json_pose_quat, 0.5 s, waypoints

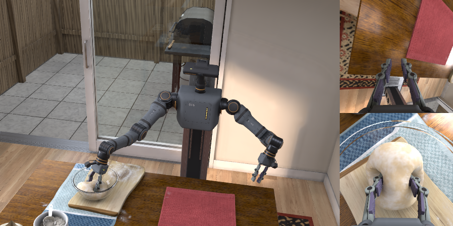R 706 -500 66, 40 -25 -88, -61 -79 -6, 57. L 521 377 126, 27 -32 -91, 29 -87 39, 25. Camera 2259 110 1376, -88 -12 -46, -15 99 4
{"right": {"position": [0.706, -0.500, 0.066], "rotation": [0.053, 0.915, -0.322, 0.239], "gripper": 0.057}, "left": {"position": [0.521, 0.377, 0.126], "rotation": [0.186, 0.961, 0.171, 0.108], "gripper": 0.025}}

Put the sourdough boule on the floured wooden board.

{"right": {"position": [0.708, -0.502, 0.052], "rotation": [0.054, 0.916, -0.322, 0.232], "gripper": 0.043}, "left": {"position": [0.523, 0.376, 0.125], "rotation": [0.184, 0.962, 0.171, 0.107]}}
